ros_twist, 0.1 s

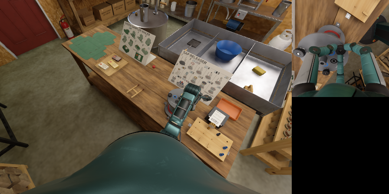R 487 -257 203, -1 0 -100, -73 68 0, 22, tips 0 -19 152, 17 10 151, -17 10 152. Base. Head 1 57. Camera 101 1 900, 54 1 -84, 3 -100 0

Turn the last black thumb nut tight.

twist: {linear: {x: 0.000, y: 0.000, z: 0.000}, angular: {x: 0.00, y: 0.00, z: 0.00}}
gripper: {position: 0.007}
thumb: {thumb_x: 0.000, thumb_y: 0.000, thumb_z: 0.000}
index: {index_x: 0.000, index_y: 0.000, index_z: 0.000}
middle: {middle_x: 0.000, middle_y: 0.000, middle_z: 0.000}
cmd_vel: {linear: {x: 0.000, y: 0.000}, angular: {z: 0.00}}
head: {pan: 0.00, tilt: 0.00}
